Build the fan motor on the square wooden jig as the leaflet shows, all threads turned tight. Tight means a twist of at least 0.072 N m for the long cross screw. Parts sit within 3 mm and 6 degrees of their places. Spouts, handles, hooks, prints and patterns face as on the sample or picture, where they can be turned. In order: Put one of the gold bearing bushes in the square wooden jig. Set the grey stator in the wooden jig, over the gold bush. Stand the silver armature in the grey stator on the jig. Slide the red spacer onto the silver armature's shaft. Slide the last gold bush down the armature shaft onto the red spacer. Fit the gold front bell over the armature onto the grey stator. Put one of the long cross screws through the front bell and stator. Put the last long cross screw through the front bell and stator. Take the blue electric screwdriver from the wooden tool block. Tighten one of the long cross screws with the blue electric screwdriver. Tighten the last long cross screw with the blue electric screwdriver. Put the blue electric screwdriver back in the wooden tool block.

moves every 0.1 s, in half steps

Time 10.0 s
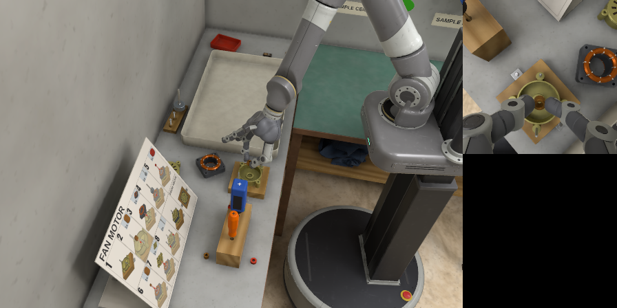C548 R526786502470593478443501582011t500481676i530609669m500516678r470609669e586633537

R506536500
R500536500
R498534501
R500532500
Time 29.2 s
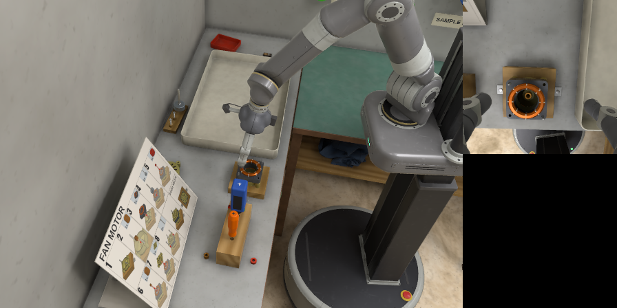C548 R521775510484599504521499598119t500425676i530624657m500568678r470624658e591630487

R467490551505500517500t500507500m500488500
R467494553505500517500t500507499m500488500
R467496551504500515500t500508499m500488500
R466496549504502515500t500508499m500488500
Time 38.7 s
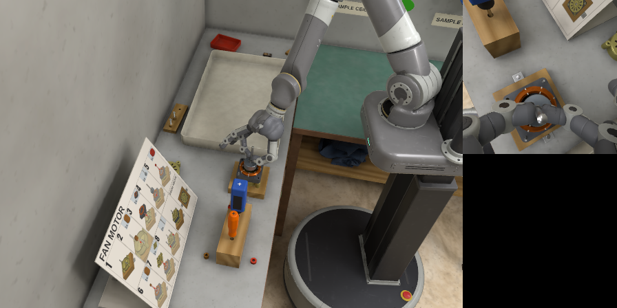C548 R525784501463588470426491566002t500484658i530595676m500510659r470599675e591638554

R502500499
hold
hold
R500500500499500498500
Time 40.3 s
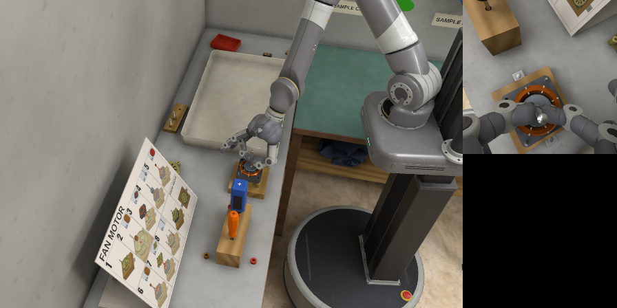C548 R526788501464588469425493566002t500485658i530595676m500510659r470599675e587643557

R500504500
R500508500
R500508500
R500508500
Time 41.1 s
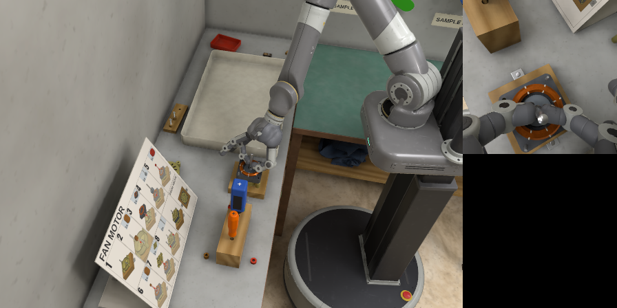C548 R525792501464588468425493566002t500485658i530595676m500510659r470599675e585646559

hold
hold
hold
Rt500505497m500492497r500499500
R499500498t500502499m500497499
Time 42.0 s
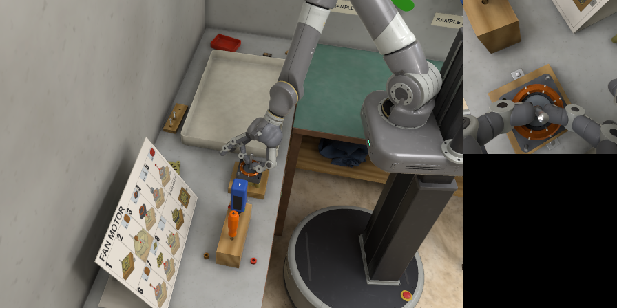C548 R525792501464588469425493566008t500482658i530595676m500513659r470599675e585646559

Rt500489501i500514492m500513500r500512492
Rt500492500i500517491m500511500r500514491
Ri500517490m500508500r500515490
Ri500515490r500515489
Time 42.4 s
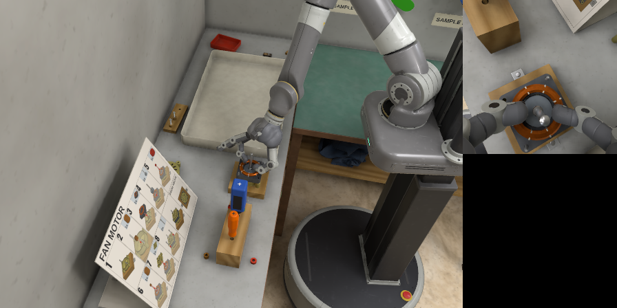C548 R525792501464588469425493566027t500474658i530612667m500524660r470614666e585646559

Ri500513490r500512491
Ri500510492r500508493
Ri500506495
Rr500501499
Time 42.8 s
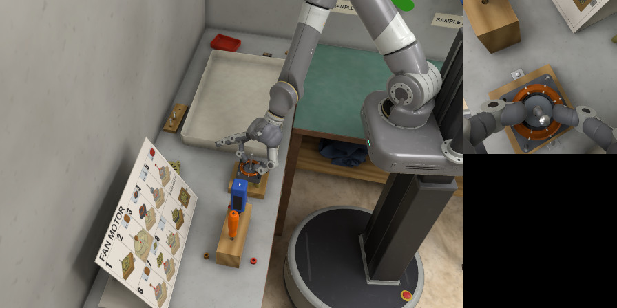C548 R525792501464588469425493566028t500473658i530624658m500525660r470620661e585646559

Rr500503497
Rr500503497
R500498500r500505496
R500484500
R499468496r500505496
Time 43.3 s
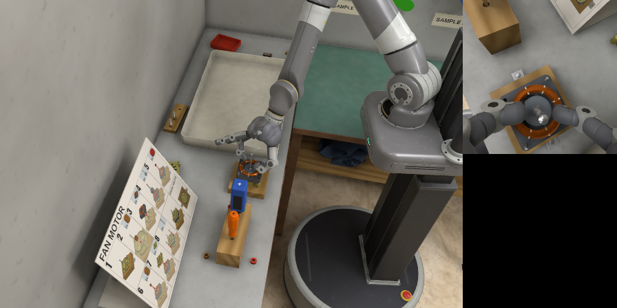C548 R525790501464588469426493566028t500473658i530624657m500525660r470622659e586645558

R489462484501502498500r500504496
R480462472505504495500r500502498
R480470464505508495500
R490480463505508496500
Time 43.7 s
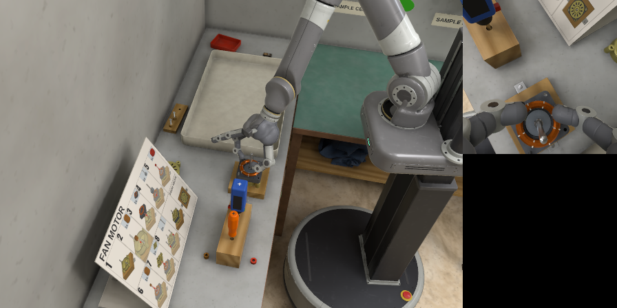C548 R522783494465590472428494569028t500473658i530624657m500525660r470625657e587636544

R495484466505508496500
R493484467505508495500
R492486465505508495500
R497488466505510496500
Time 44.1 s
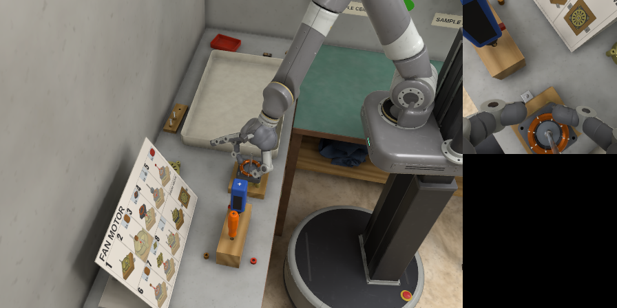C548 R520780487467592478433494574028t500473658i530624657m500525660r470625656e586630526

R504490470505510496500
R506492471505508495500
R504492470505508495500
R504492470505508495500e516492425
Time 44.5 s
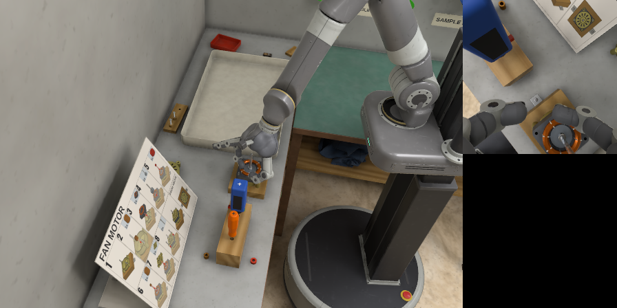C548 R521778480469594483438494578028t500473658i530624657m500525660r470625656e589627509

R504492470505508496500e518494431
R508494469505510496500e520496432
R513494465505512495500e523498433
R513494463505512495500e525500435
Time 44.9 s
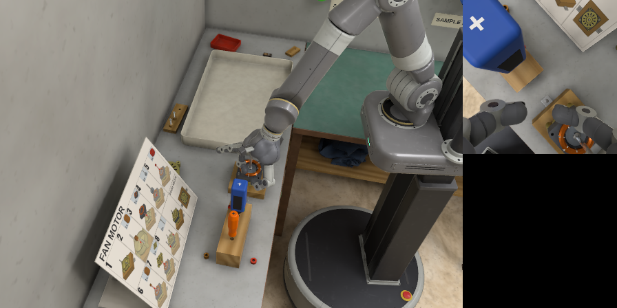C548 R523776473471595488445494583028t500473658i530624657m500525660r470625656e593626494

R513494463505512495500e526502439
R514496463505514495500e526504443
R521498455503520497500e529504440
R525500447504526499500e536506436
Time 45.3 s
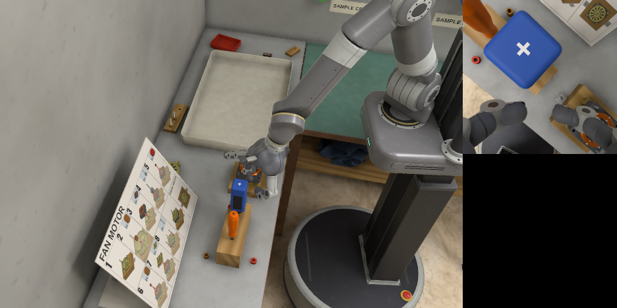C548 R527775464473596494456493590028t500473658i530624657m500525660r470625656e599627481

R526504443503528503500e539510433
R524508444500532506500e541514432
R522514446498534509500e543520425
R519518449497532511500
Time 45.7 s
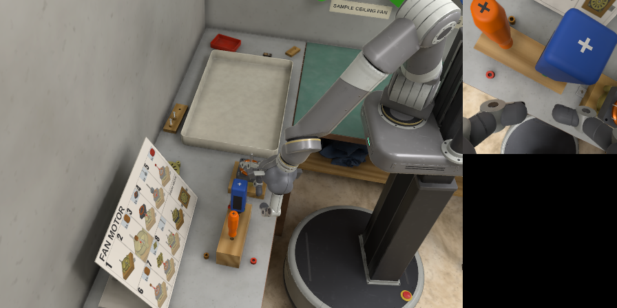C548 R532777452468595501480492598028t500473658i530624657m500525660r470625656e608630466

R516522448497532511500
R511524443499532511500
R506524440501532510500
R504526439500534508500
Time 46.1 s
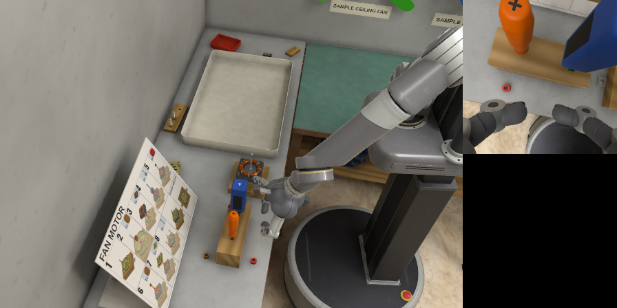C548 R534783439462592510506492599028t500473658i530624657m500525660r470625656e620640446

R502530439500534506500
R500534440501532502500
R497538445500530500500
R494544456500524500500
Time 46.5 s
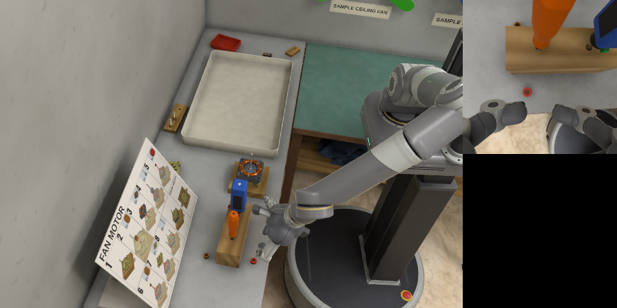C548 R533791426464591519530492595028t500473658i530624657m500525660r470625656e628658430

R494542471498516499500
R494534485498510499500
R495522497
hold
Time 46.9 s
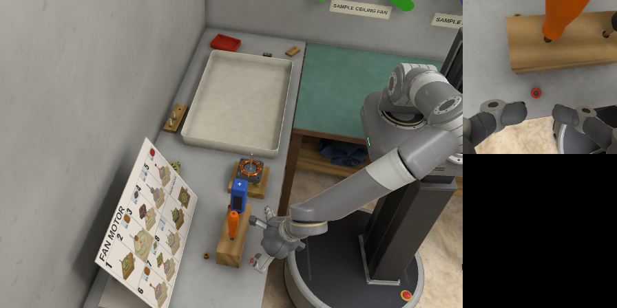C548 R532797424466592521537492593028t500473658i530624657m500525660r470625656e627667425

hold
hold
R500500500
R496508501
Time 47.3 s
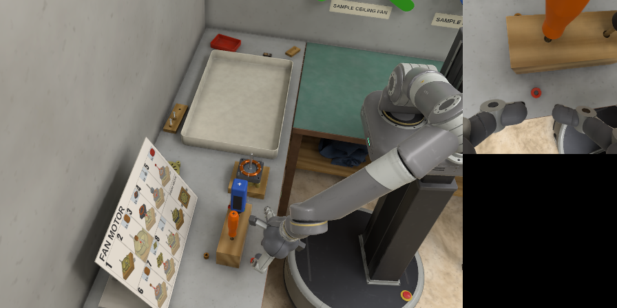C548 R532797423466592521536493593028t500473658i530624657m500525660r470625656e626666425

R491522505
R485538506
R483550505
R485552506
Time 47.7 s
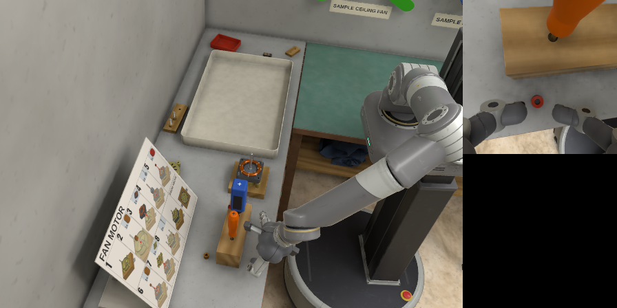C548 R529807425466592521537492593028t500473658i530624657m500525660r470625656e622672423

R489546505
R492536502
R497528503
R500516500
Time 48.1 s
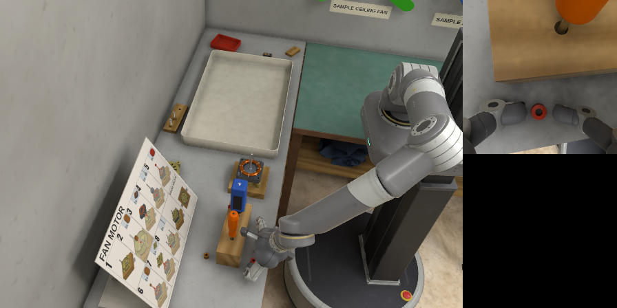C548 R528814425466592521537492593028t500473657i530624657m500525660r470625656e618678421

R502506499
hold
hold
Rt500504501m500495501
hold
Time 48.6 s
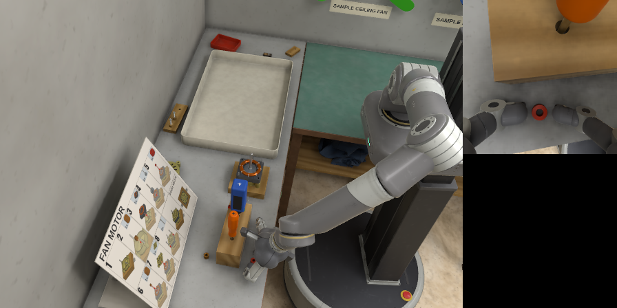C548 R527814425466592520537493593027t500474657i530624657m500524660r470625656e617678421

Rm500495500
R503504503t500503500m500494499
Rt500503500m500494499
Rm500495500
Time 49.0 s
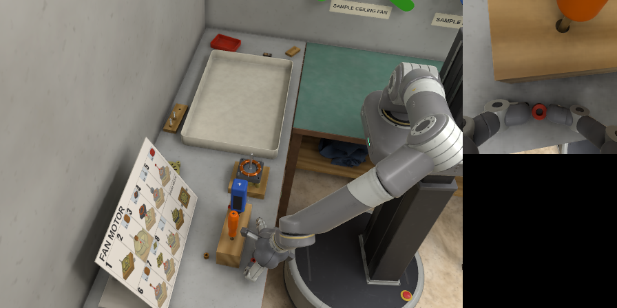C548 R528814425466592520536493593016t500478657i530624657m500517660r470625656e617678421

Rt500503500m500495500
Rt500500501m500500501
Rt500500499i500499501m500498499r500498502
Rt500501499i500493506m500496497r500493506
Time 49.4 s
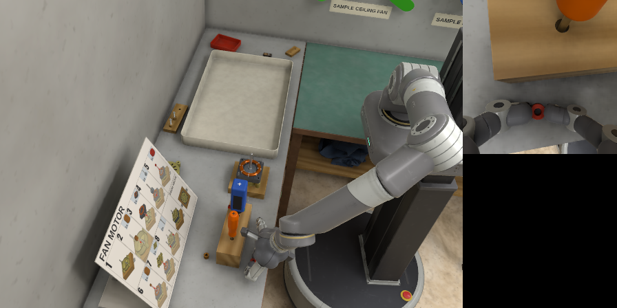C548 R528814425466592520536493593013t500479657i530624657m500515660r470625657e618678421

hold
Rt500503500i500492506m500495498r500493506
Ri500492506r500492506
Ri500492506
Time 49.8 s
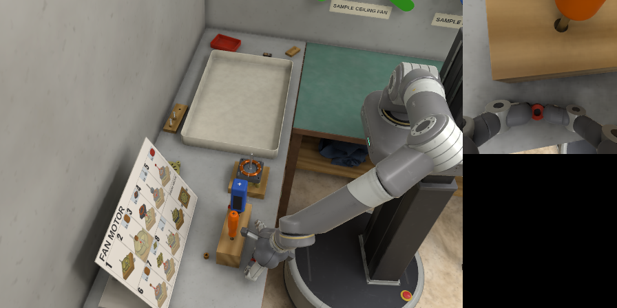C548 R528814425466592521537492593011t500479657i530615664m500514659r470620661e618678421

Ri500492505r500492506
R499496498i500492505r500492506
R499482498i500493504
R502462501t500503499i500493504m500495498r500492506
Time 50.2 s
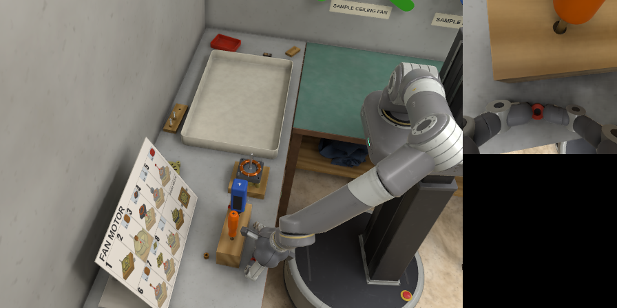C548 R528813425466592521536492593011t500479658i530606671m500514660r470615665e618677421

R511444511i500496502m500497499r500492505
R518432526501498502500t500502499i500501499r500495503
R521430546503496503500i500505497r500498501
R519432567504494501500i500506496
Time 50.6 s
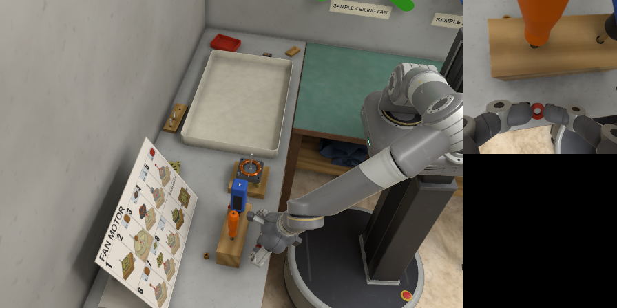C548 R531799431465591521535492593011t500479658i530604671m500514660r470608670e624665426

R514438579504492501500m500496498e505422546
R508442587504492499500t500503499i500502499e494426552
R506448590503492497500i500499501m500495498r500498501
R503450591503492497500t500504499i500496503r500496502
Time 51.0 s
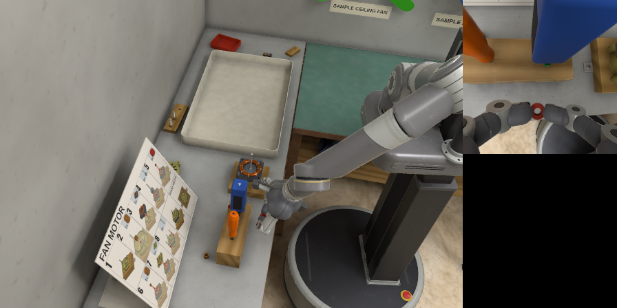C548 R534785450464591520528490595011t500479658i530608669m500514660r470608669e624648438

R499452592501492498500i500494503r500495503
R493454593501492496500i500495503m500494497r500495503
R487456593501492496500i500496502r500496502
R480462593501492496500
